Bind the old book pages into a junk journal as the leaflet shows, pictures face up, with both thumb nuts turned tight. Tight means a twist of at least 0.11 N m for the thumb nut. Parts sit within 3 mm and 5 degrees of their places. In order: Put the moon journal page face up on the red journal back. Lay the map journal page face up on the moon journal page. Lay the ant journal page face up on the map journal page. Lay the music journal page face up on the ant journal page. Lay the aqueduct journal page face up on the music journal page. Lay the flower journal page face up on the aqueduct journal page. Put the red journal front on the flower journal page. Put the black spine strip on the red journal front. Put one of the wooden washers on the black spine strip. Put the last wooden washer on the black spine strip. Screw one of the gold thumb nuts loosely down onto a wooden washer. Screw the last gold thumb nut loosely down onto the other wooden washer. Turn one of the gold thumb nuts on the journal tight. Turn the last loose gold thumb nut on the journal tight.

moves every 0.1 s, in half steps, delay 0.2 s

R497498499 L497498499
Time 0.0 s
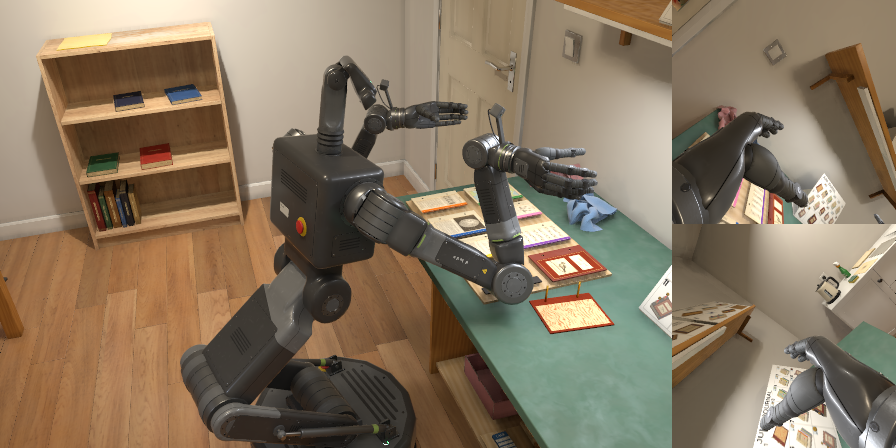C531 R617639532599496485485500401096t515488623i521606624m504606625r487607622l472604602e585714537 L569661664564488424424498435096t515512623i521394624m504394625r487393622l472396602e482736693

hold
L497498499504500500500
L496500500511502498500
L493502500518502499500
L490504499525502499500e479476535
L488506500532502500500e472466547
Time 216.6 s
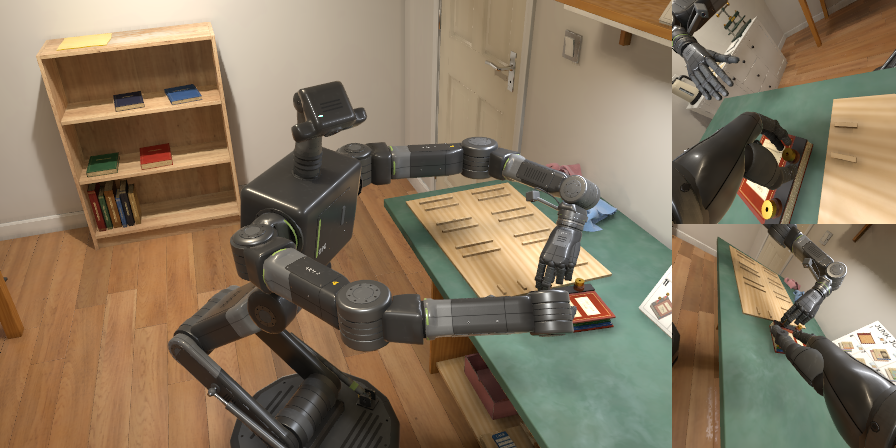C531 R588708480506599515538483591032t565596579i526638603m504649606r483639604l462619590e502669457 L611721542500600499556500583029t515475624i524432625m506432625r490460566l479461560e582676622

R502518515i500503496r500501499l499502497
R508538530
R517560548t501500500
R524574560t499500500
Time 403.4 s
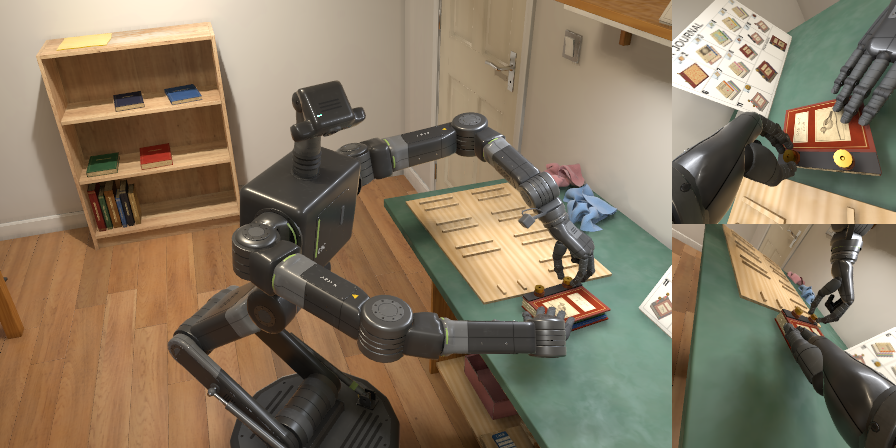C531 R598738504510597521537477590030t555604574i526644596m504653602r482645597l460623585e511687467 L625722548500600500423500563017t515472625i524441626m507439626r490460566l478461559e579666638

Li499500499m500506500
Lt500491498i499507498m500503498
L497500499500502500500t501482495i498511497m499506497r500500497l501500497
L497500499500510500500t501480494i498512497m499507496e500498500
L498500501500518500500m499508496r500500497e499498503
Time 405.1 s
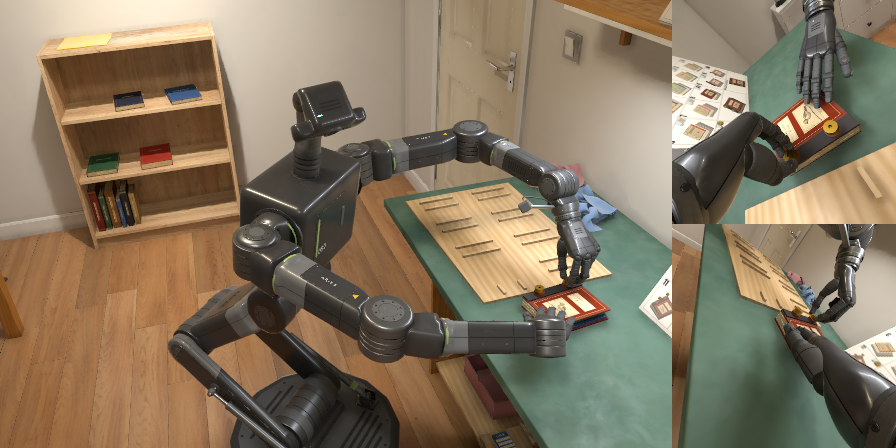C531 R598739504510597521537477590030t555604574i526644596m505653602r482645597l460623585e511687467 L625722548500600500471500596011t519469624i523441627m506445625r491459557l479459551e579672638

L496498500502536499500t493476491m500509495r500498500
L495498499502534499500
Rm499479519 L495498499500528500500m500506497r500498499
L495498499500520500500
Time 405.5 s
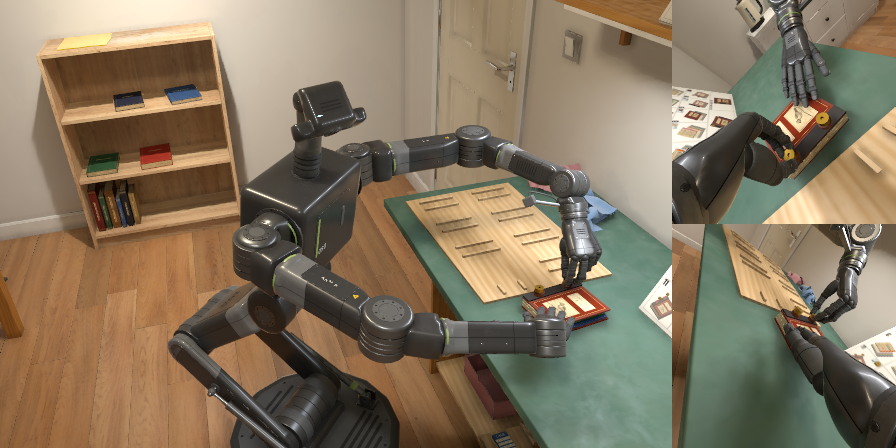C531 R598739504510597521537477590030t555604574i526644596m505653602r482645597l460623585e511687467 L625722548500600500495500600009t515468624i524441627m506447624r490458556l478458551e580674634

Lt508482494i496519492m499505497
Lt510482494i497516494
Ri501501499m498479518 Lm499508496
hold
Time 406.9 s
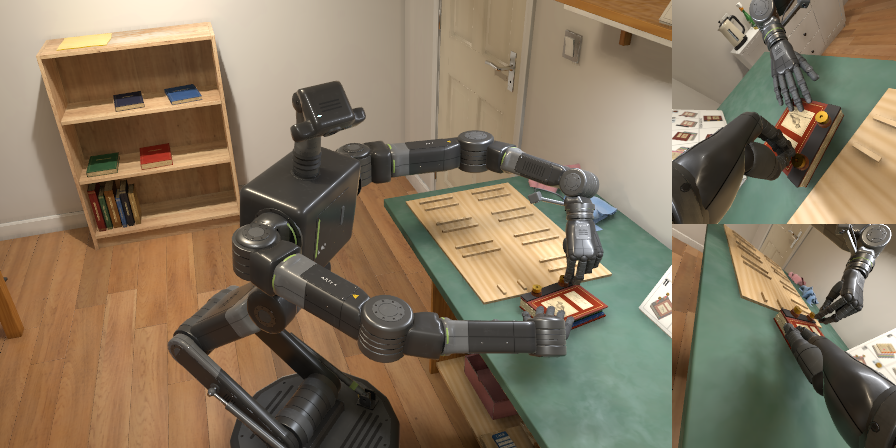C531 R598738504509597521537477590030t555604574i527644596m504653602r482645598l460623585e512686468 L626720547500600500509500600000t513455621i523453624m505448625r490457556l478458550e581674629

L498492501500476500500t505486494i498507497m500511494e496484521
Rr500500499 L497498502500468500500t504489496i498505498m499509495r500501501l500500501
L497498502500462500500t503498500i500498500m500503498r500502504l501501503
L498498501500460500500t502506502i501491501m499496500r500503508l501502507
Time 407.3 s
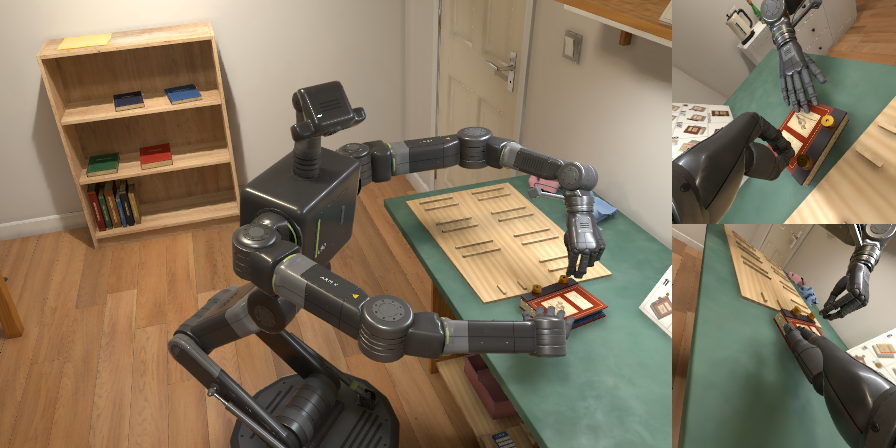C531 R598739504510597521537477590030t555604574i527644596m505653602r482645598l460623585e512687468 L626717547500600500500500600000t513455621i522453624m506448625r490457556l478458550e581672631

L498498501500460500500t502506502i501493501m500497500r500501506l501502505
Rr500500501 L497498499500460500500t502508502i501493501m500496500l500501503
Rm497477519 L496500500500458500500r500500502l500500502
L497498502500458500500i500497500m500497500r500500502l500500502
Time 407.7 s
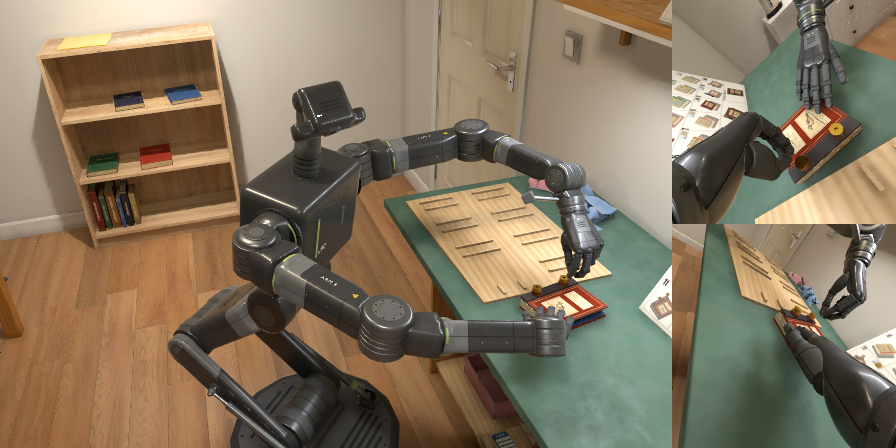C531 R598739504509597521537477590030t555604574i527644596m505653602r482645597l460623585e512687468 L626717547500600500473500596000t514459623i523446625m506445625r490460562l479460556e579669636

L498498501500460500500t500502500i500498500r500500502e496476505
L497498499500460500500i500498500m500498500r500500502l500500502
L497498499500460500500t500502500i500498500
L496500500502460499500
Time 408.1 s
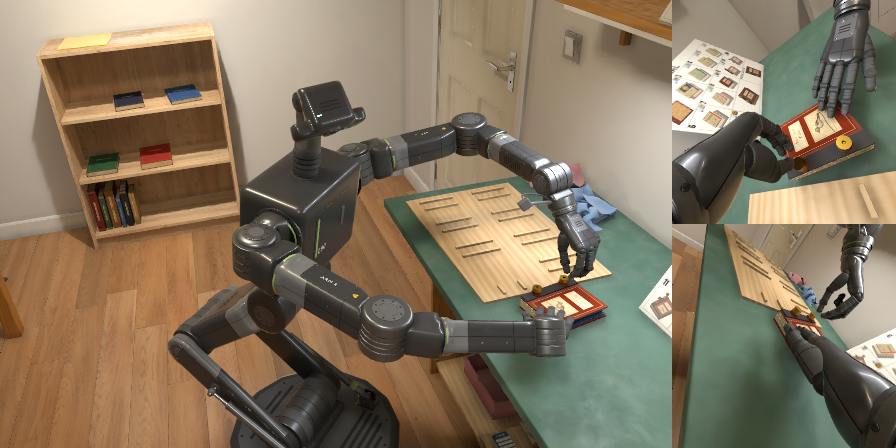C531 R598738504509597521537477590030t555604574i527644596m504653602r482645598l460623585e512686468 L625717548500600500444500583008t515464624i524442625m507442625r490459565l479460558e578664638

L497498499502458499500t500502500i500498500m500498500
L497498499500458500500
L498500501500460500500t500502500i500498500
L497498502500460500500
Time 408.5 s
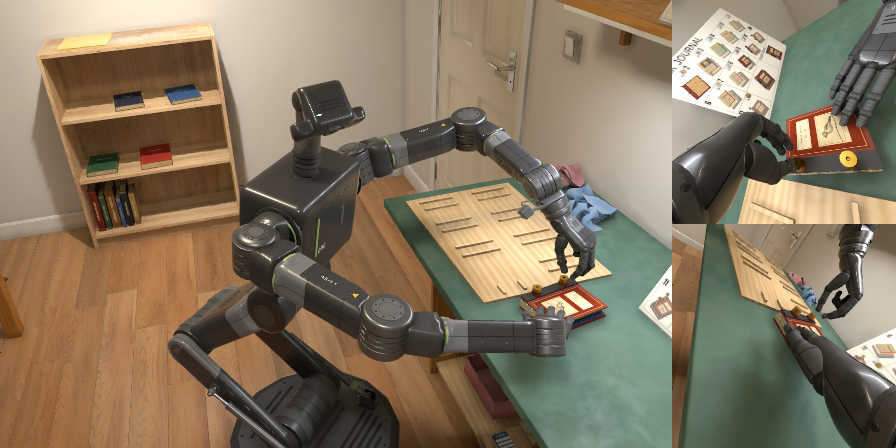C531 R598738504510597521537477590030t555604574i527644596m504653602r482645598l460623585e512686468 L625717548500600500425500566011t515466624i524440625m507440625r490459566l478460560e578662638

Rm498477520 L496498500500460500500t500502500m500499500e503486477
L497498499500460500500i500499500
L498500501500458500500i500498500m500498500
Rm498477520 L498498501500460500500
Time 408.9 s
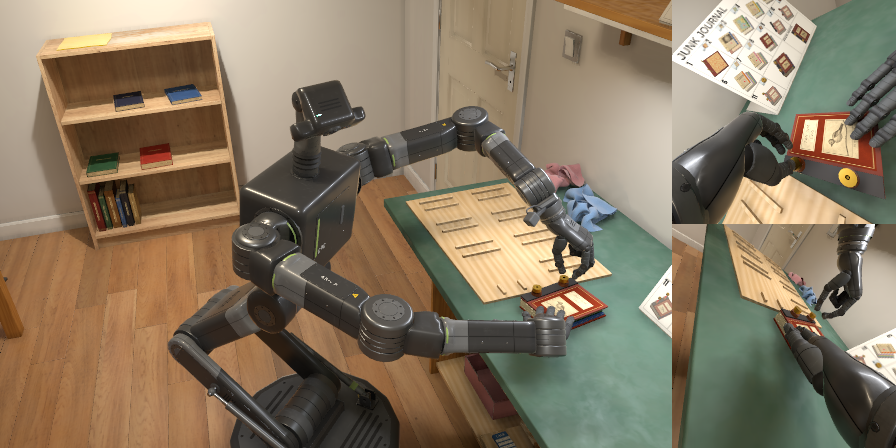C531 R598739504510597521537477590030t555604574i527644596m504654602r482645598l460623585e512687468 L625718548500600500408500539015t515468624i524438625m507439625r490459566l478460560e579660633

Rm498478519 L497498502500460500500t500501500m500498500
Rm498477519 L496498500501460502500i500499500
L498500501503458501500t500502500i500499500m500498500
L498500501502460499500i500499500e502488460
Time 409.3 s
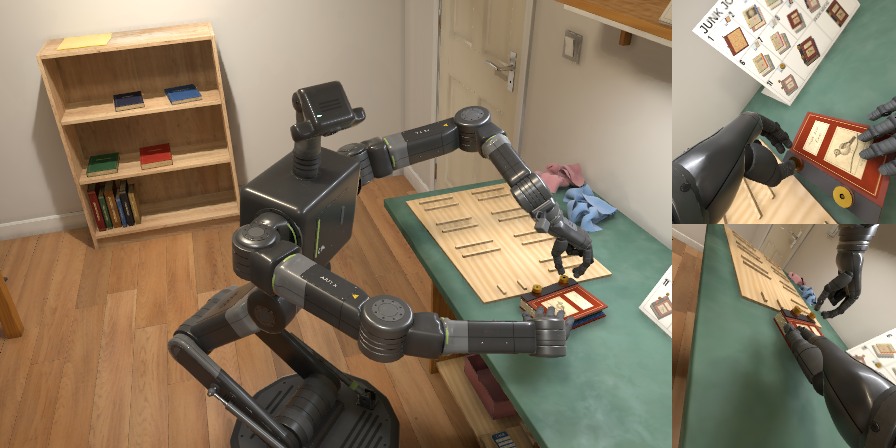C531 R598739504510597521537477590030t555604574i527644596m504654602r482645597l460623585e512687468 L624718549500600499401500512018t515469624i524437625m507437625r490459566l478460560e580659628

L498500501502460499500t501502500i500498500
L498496501500460500500
L496500500500460500500t500502500m500499500
L497500502500460500500i500499500
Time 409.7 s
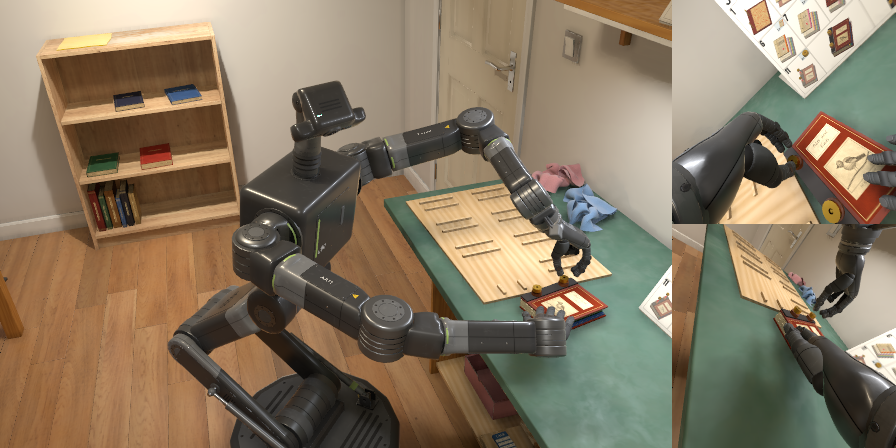C531 R598738504510597521537477590030t555604574i527644597m504653602r482645598l460623585e512687468 L624718549500600500402500483021t515471624i524435625m507435625r490459566l478460560e580657620

L497500502500460500500t500502500i500499500m500498500
L498498501500460500500i500499500
L498498501500460500500i500498500m500498500
L498500501501460502500t500501500e497502460
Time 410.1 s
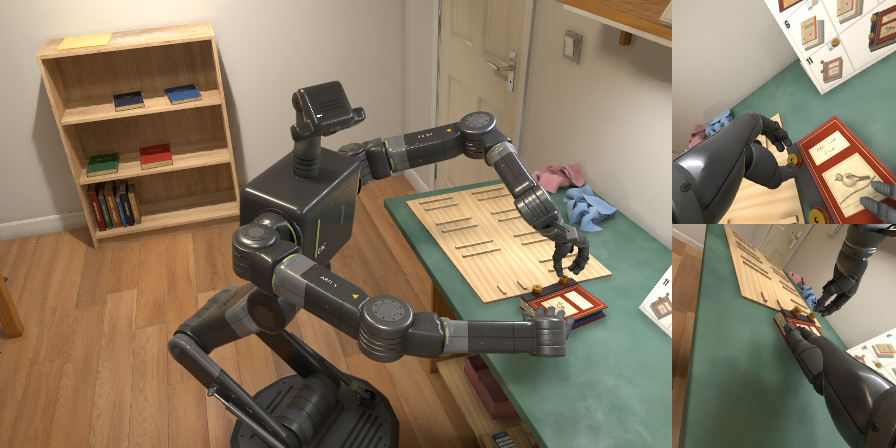C531 R598738504510597521537477590030t555604574i527644597m504653602r482645598l460623585e512687468 L624718550500600500409500459024t515473624i524434625m507434625r490459566l478460560e580658615

L497500502501458502500t500502500i500498500m500498500
L497498502502460499500
L497498502502460499500i500499500
Rm498477518 L498498501500460500500
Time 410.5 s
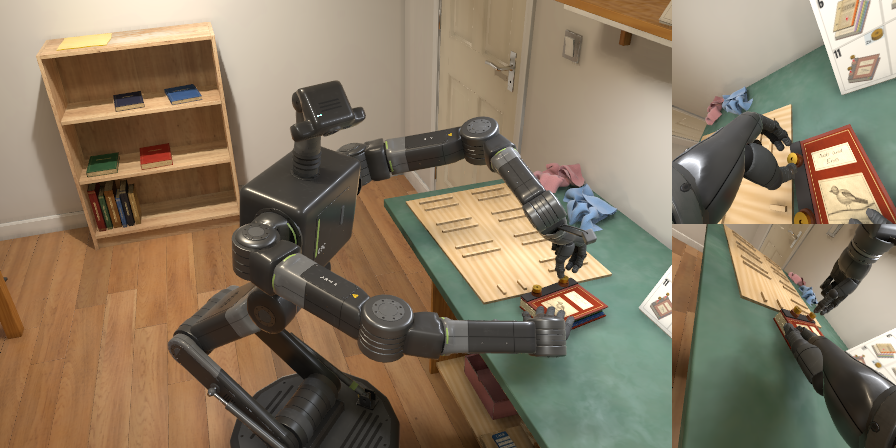C531 R598738504510597521537477590030t555604574i527644597m504653602r482645598l460623585e512686468 L623718550500600500424499435027t515474624i524432625m507432625r490459566l478460560e580658608

L498500501500462500500t500501500i500499500m500499500e493500465
L498500501500470500500
L498498501500480500500e495492475
Rm499476519 L498500501500488500500
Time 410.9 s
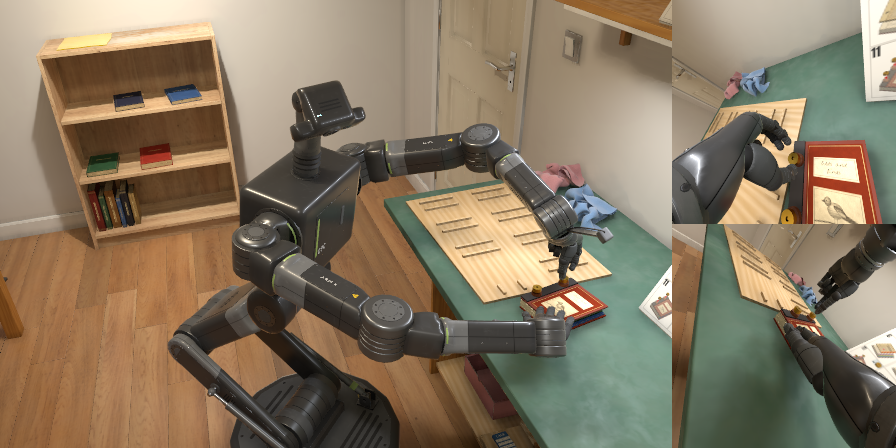C531 R598739504510597521537477590030t555604574i527644596m504653602r482645598l460623585e512686468 L623718550500600500445500416030t515475624i524431625m507431625r490459566l478460560e579660601

L500498500500492500500e495488487
Rm499476520 Le495488491
hold
hold
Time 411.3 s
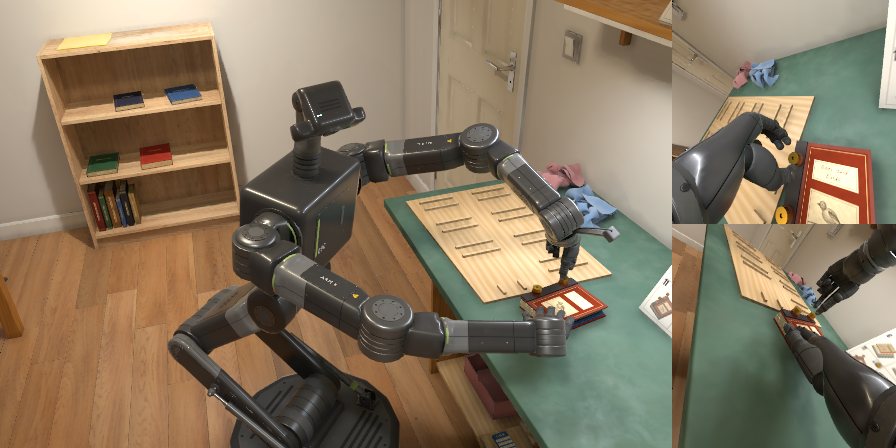C531 R598739504509597521537477590030t555604574i527644596m504653602r482645598l460623585e512686468 L623718550500600500455500411031t515476624i524430625m507430625r490459566l478460560e578658598

Rm499476520
Rm499477520
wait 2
L498506501
L498514501
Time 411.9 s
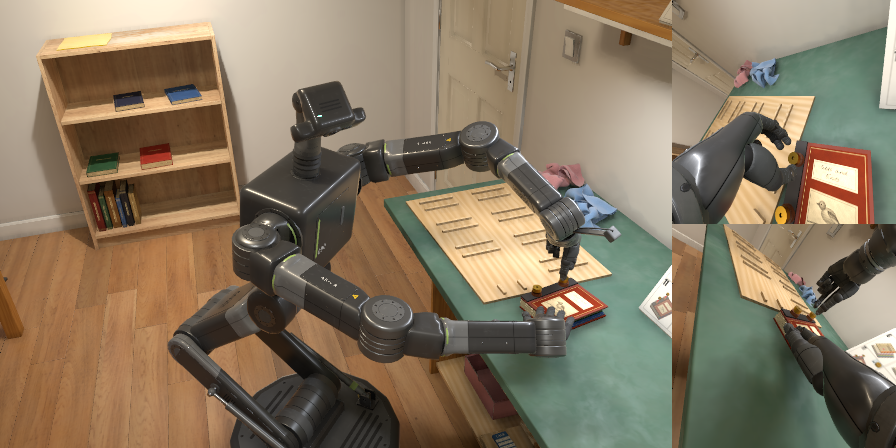C531 R598739504510597521537477590030t555604574i527644596m504654602r482645598l460623585e512687467 L623718550500600500455500411031t515476624i524430625m507430625r490459566l478460560e578657597

L498520501
Rm499477519 L500518500
L500512500
L500506500
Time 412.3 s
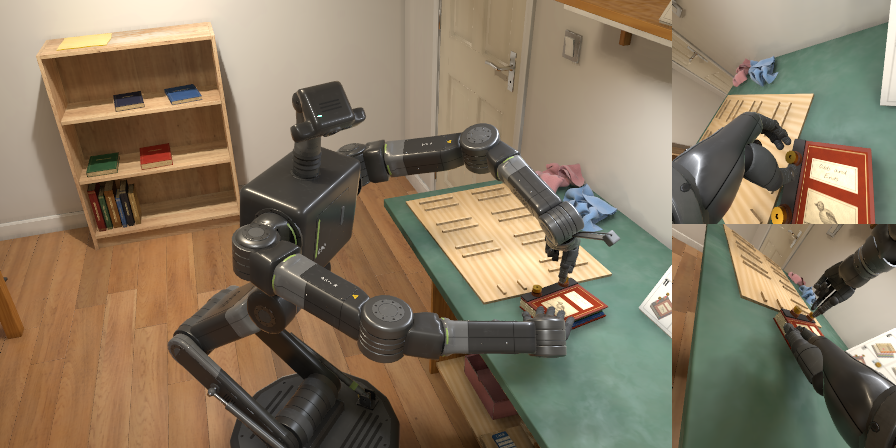C531 R598739504510597521537477590030t555604574i527644596m504654602r482645598l460623585e512687467 L623721550500600500455500411031t515476624i524430625m507430625r490459566l478460560e579659597

Rm499476519
L498500501
hold
Rm499477519
hold
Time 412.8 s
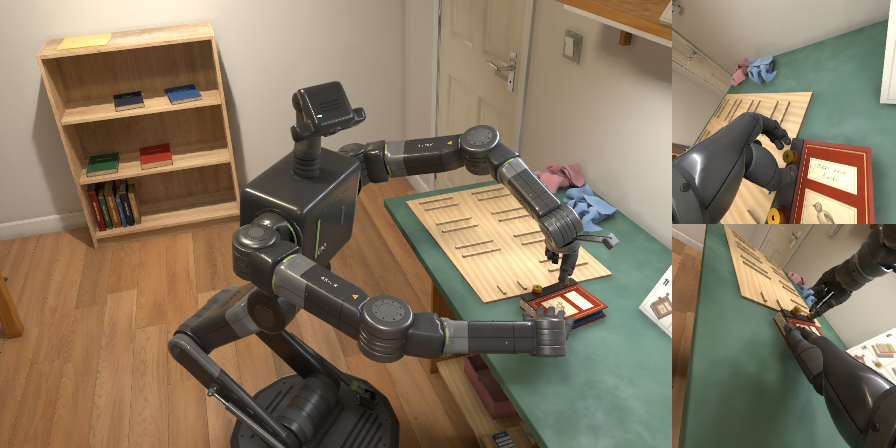C531 R598738504510597521537477590030t555604574i527644597m504653602r482645598l460623585e512687467 L623722550500600500455500411031t515476624i524430625m507430625r490459566l478460560e579659597

hold
Lt500496500i500505500m499505500
hold
Li500505500m500505500
Lt500497500i500505500m500505500
Lt500497500i500505500m500505500
Lt500499500i500505500m500505500
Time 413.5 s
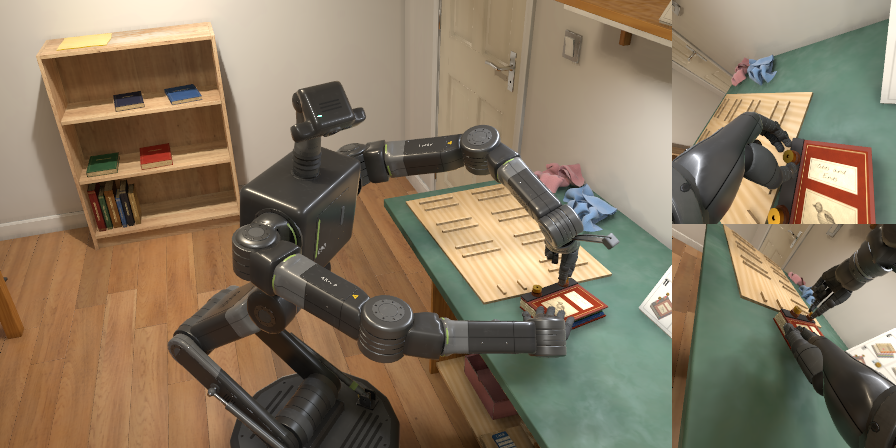C531 R598738504510597521537477590030t555604574i527644597m504653602r482645598l460623585e512687467 L623722550500600500455500411022t515472624i524435625m506435625r490459566l478460560e579659597

Lt500502500i500505500m500505500
Li500505500m500505500
Li500501500m500506500
Lt501493499i499503499m500503498
